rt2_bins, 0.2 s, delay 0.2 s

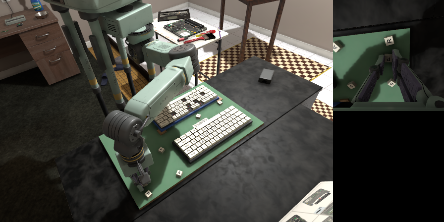R 643 -458 35, 0 0 -100, -40 -92 0, 16. Base. Camera 949 -620 635, -51 51 -69, 77 63 -10

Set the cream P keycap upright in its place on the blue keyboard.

0 128 128 130 128 128 128 233 128 128 128
